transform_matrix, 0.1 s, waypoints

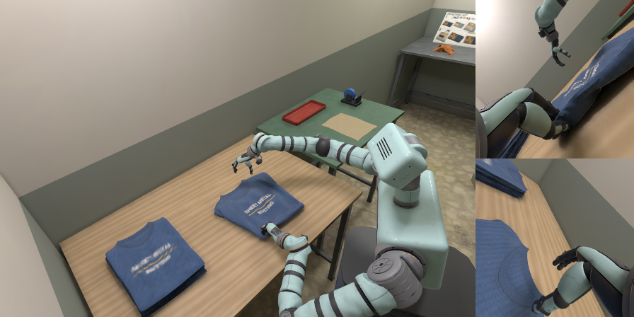R 704 -257 123, 0 0 -100, 99 11 0, 66, tips 12 -1 105, 18 78 106, 3 78 105. L 513 -9 28, 52 -25 -82, -73 37 -58, 1, tips 17 -28 105, 18 -43 106, 3 -40 105. Base. Camera 274 733 1027, 33 -72 -61, -93 -37 -7
right matrix: -0.107 0.994 0.001 0.704 0.994 0.107 -0.003 -0.257 -0.003 0.001 -1.000 0.123; gripper: 0.066; thumb: 0.012 -0.001 0.105; index: 0.018 0.078 0.106; middle: 0.003 0.078 0.105
left matrix: -0.447 -0.728 0.520 0.513 -0.895 0.368 -0.254 -0.009 -0.007 -0.578 -0.816 0.028; gripper: 0.001; thumb: 0.017 -0.028 0.105; index: 0.018 -0.043 0.106; middle: 0.003 -0.040 0.105
base: 0.000 0.000 0.000

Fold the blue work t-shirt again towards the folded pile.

right matrix: -0.109 0.994 0.009 0.703 0.994 0.109 -0.004 -0.256 -0.005 0.008 -1.000 0.123; thumb: 0.012 -0.001 0.104
left matrix: -0.498 -0.706 0.504 0.515 -0.867 0.411 -0.282 -0.025 -0.008 -0.577 -0.817 0.028; gripper: 0.000; thumb: 0.017 -0.062 0.087; index: 0.015 -0.018 0.092; middle: 0.005 -0.029 0.098
base: -0.003 -0.013 0.054
